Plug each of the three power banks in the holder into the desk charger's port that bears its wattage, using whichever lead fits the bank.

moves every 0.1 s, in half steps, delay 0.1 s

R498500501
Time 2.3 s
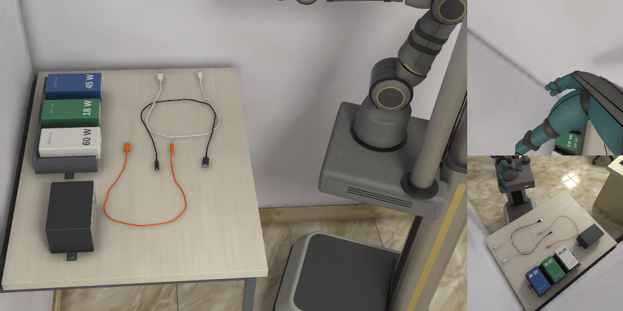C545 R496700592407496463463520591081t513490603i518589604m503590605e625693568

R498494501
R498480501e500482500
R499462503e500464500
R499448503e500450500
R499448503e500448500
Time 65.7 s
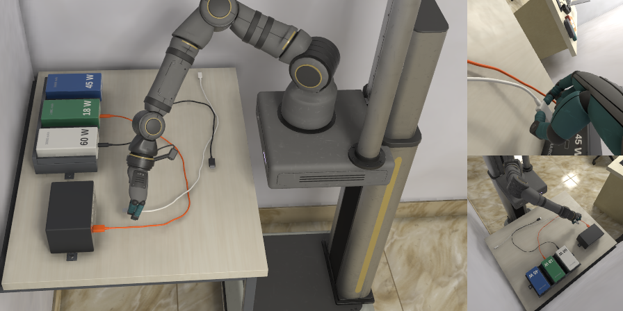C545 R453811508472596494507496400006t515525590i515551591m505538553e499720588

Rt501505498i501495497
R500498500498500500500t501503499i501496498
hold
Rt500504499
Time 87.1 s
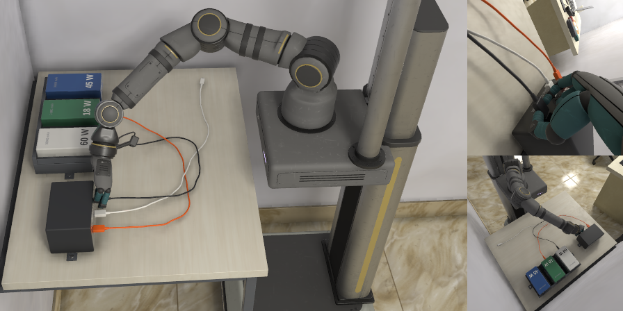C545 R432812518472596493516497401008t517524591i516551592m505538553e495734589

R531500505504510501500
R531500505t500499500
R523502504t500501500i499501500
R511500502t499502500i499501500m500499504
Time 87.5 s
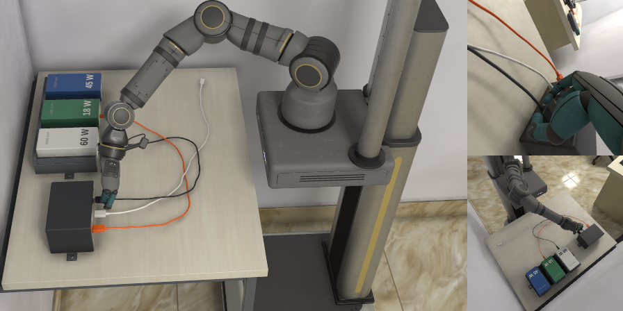C545 R436812518471596497510500400012t516521591i515554592m505538553e497728590

Rm500499506
Rt499501499i500501500m500498506
Rt499501499m500500505
Rt499503500i500497500m500500505
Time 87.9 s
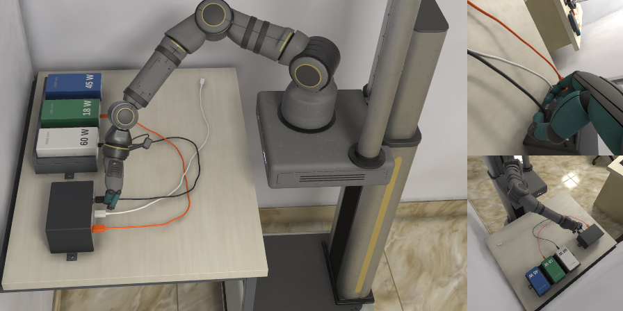C545 R438812518471596497510500400010t516523591i514555592m505536558e497727591

R500500502t499505500i501495500
R498500502i501495500
Ri501495500
R496498503i500495500
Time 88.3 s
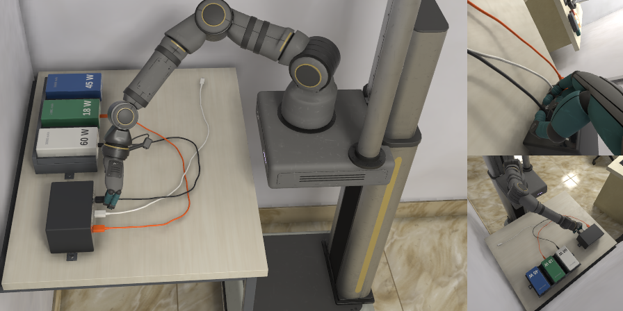C545 R438812518471596497510500400004t515527591i515551592m505536562e497728591

R494498501t500501500i500495500
R488498502t500502500i500495500
R484500503t500503500i501495499
R482500503t500504500i500499500
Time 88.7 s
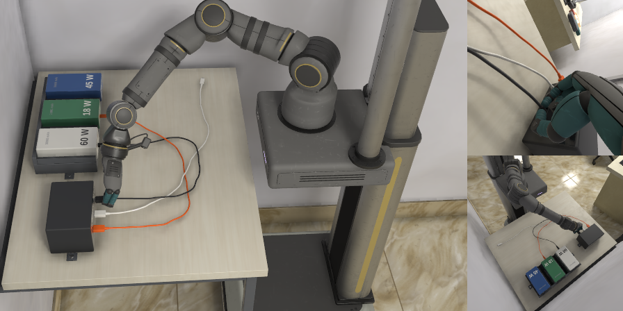C545 R437812519471596497510500400000t515529591i515546592m505536563e497728591

Rt500502498i500498498m500501499
Rt500507496i501493496m500500498
Rt500510494i502489494m500500497
Ri502489494m500500497
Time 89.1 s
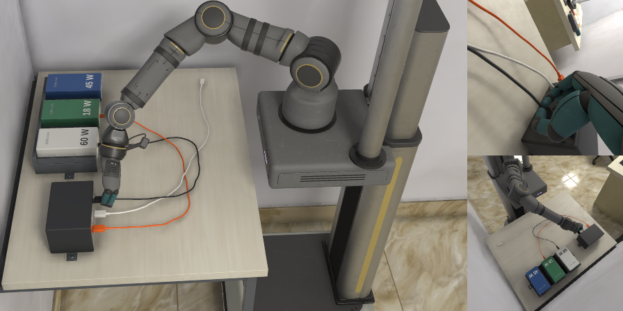C545 R436812518471596497510500401000t516530590i516545591m505537562e496729590

Rm500500497
R487500504t500511494i502488493m500500497
R486500502t501514492i503485490
R484500503m500500497
R480498503
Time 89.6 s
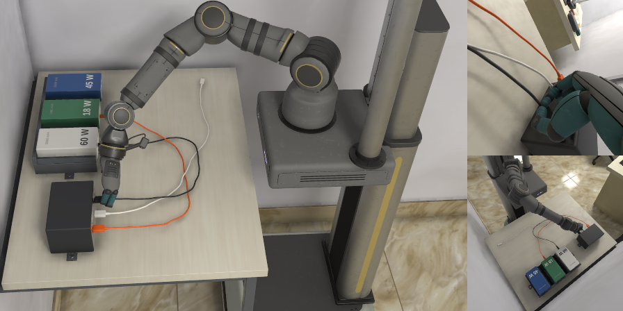C545 R436812518471596497510500401000t516532589i516544591m506536557e496729590

R478498504i503485490m500500497
hold
hold
R484500503m500501499
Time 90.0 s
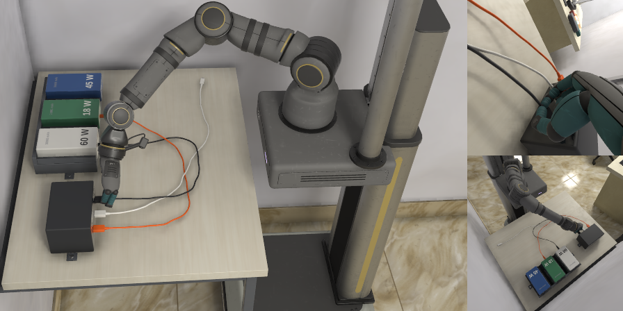C545 R436812518472596497511500401000t516531589i516544591m506536554e496730590

R488500502t500509495i502491494m500500501
R494500503t499499500i500504499m500500505
R498498502t498491501i498512500m500500507
R500498502t498490502i498514501m500500506
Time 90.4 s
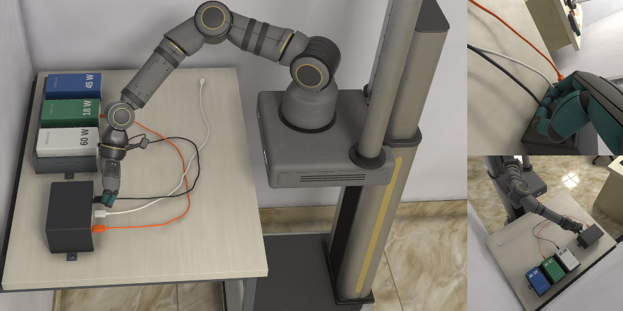C545 R436812518471596497510500401000t516531589i516546590m506536556e496729590

R502498500t498489503i498513502m500500505
R502494500t498492501
R504484501t500498500i500502500
R506466501t500501499
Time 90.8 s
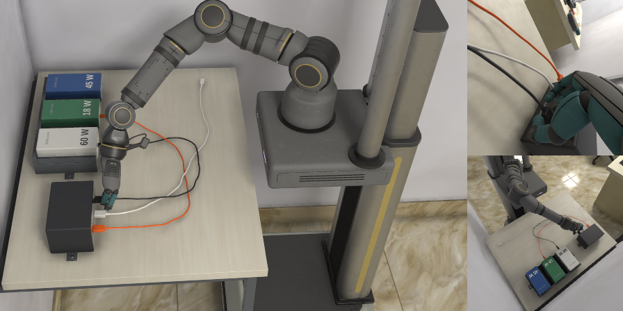C545 R436811518471596497510500400016t514519591i514559592m506536562e496728590

R506450501i500499500
R506432501i500498500
R504426501t500501500
R504434501i500499500
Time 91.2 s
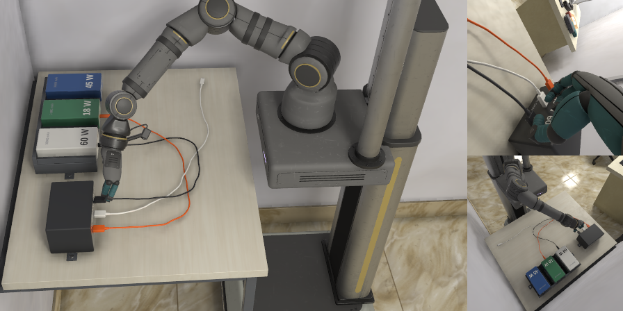C545 R437802518471596497510500400014t514521591i514558592m506536563e498723591

R502450502
R500472502
hold
hold
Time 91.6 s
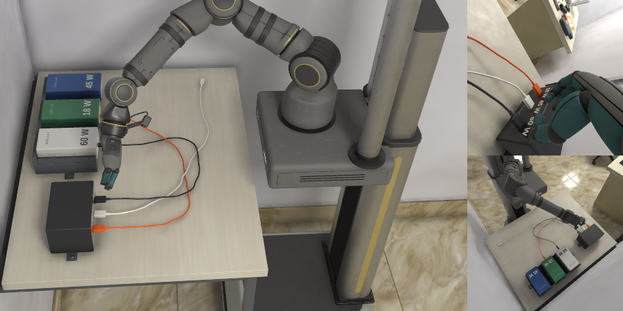C545 R438794518471596497510500400013t514522591i514557591m506536563e501717592

hold
hold
R503500508498506498500t500498500i500502500
R507500517496516499500
R513498530493534497500
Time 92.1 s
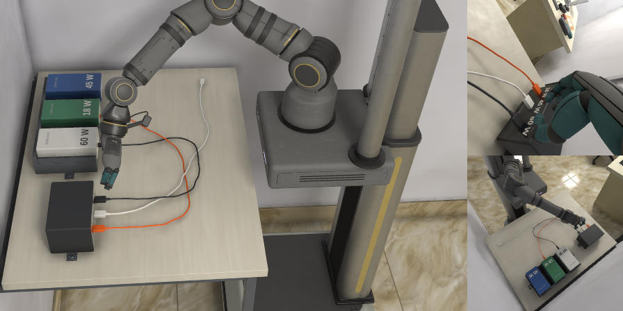C545 R438794519471596497508499400014t514521591i514558592m506536563e501717592

R518498542491548495500
R521498551487558494500
R522500557487564494500
R523500559487566494500
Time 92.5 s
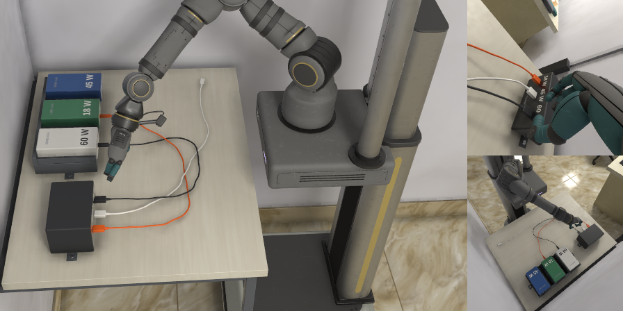C545 R441794526473596499478493403015t514520591i514559592m506536563e506710596

R525500559487566494500
R522500557487566496500
R522500557489566496500
R522500557489566498500
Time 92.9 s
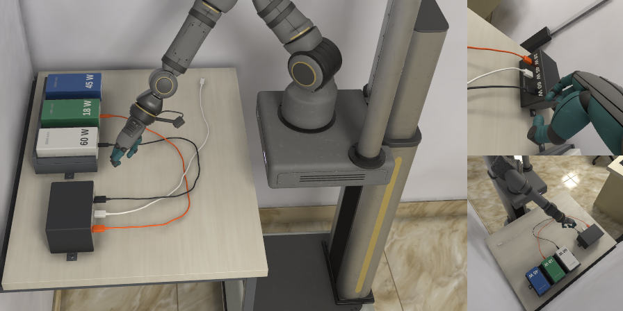C545 R446794537476597501441486421015t514520591i514559592m506536563e514700595

R524500557489566498500
R525500559491566497500
R523500559491566497500
R523500559491566497500
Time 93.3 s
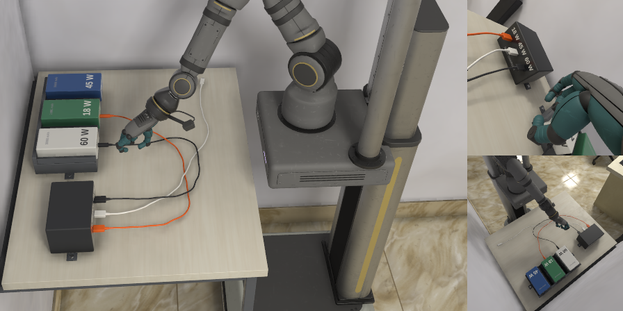C545 R450794547479598504414483452015t514520591i514559592m506536563e521692589

R523502559492568499500
R522502557494568499500
R522502557494568499500
R524504557494566499500
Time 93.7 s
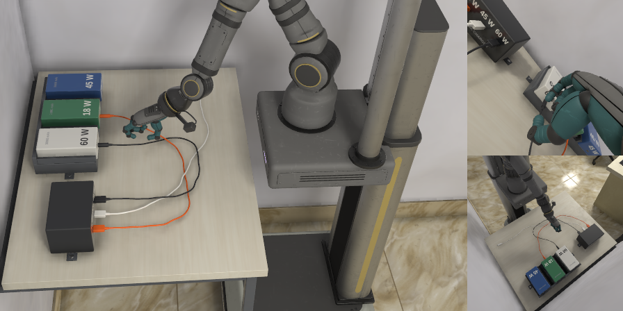C545 R455794557481598507402482493015t514520591i514559592m506536563e525687582

R524504557494566501500
R524504557494568501500
R522504557494568501500
R522506557496568503500
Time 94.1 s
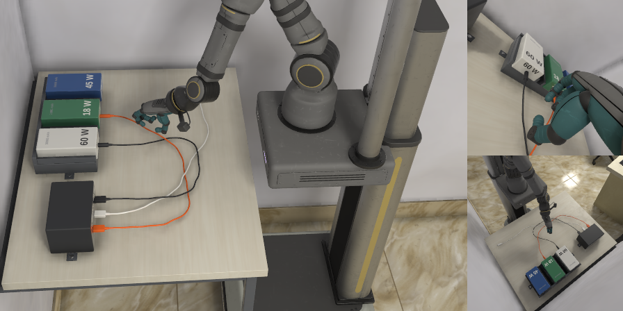C545 R459795568484598510408482534015t514520591i514559592m506536563e526686579

R522506557496566503500e487510504
R524506557496568503500e485512509
R523506559496568503500
R523506559497568505500
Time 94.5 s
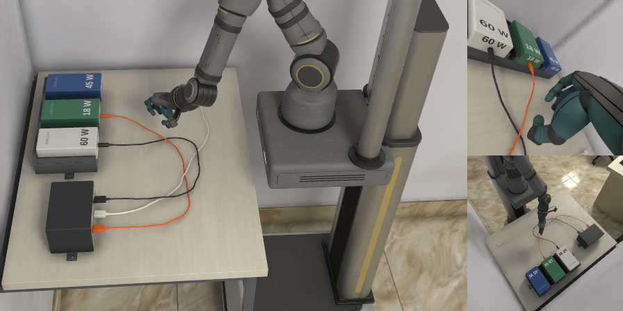C545 R464796578487598513430482569015t514520591i514559592m506536563e524688579

R522508557499566504500
R522508557499566506500
R522508557499568506500
R523508559499568506500
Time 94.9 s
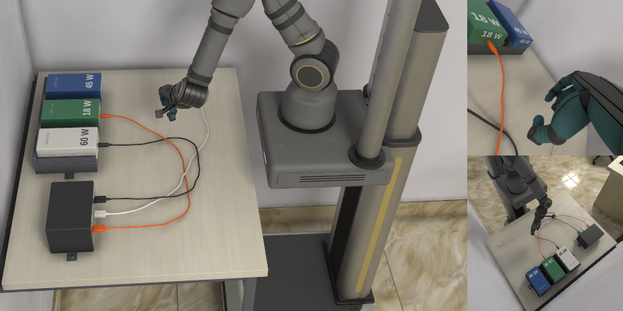C545 R468797588490598516465481592015t514520591i514559592m506536563e521690580

R523508559499568506500
R522508557499566506500
R522510557499566508500
R522510557501566508500
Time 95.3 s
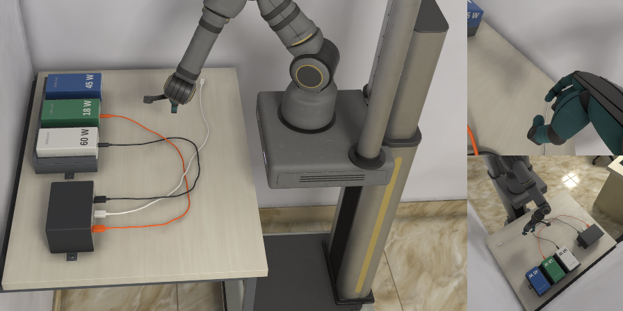C545 R473799598493598519506482598015t514520591i514559592m506536563e517693583

R522510557502566510500
R522510557502568510500
R522510557502568510500
R522512557502566510500
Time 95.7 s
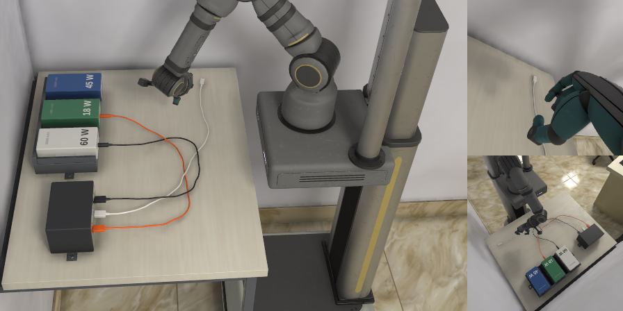C545 R477801609496598522547482586015t514520591i514559592m506536563e514697587

R524512557504566509500
R524512557504566511500
R523512559504566511500e495524541
R522512557504566513500
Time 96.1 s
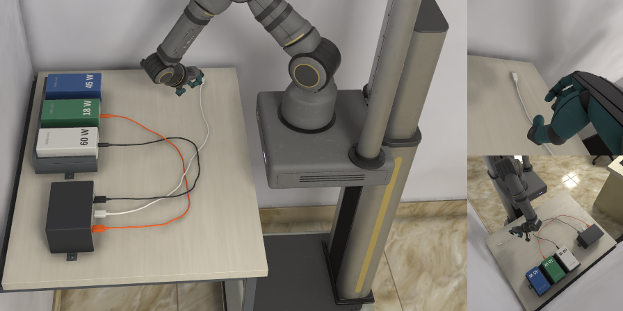C545 R482803619500597525579485560015t514520591i514559592m506536563e512701592

R522512557504566513500
R524512557506566513500
R522512557506564513500
R522512555506562513500
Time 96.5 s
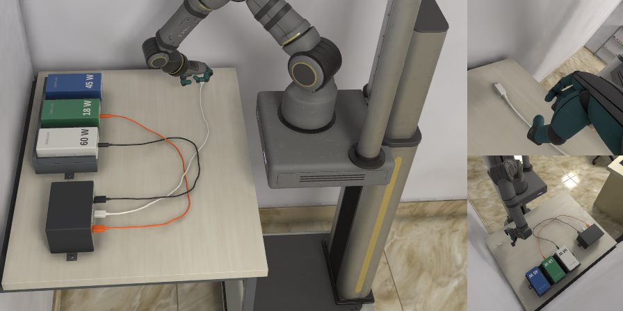C545 R486805629502596528597491522015t514520591i514559592m506536563e512705600

R521512551506558513500
R518510542504546511500
R511506528503532508500
R504502513
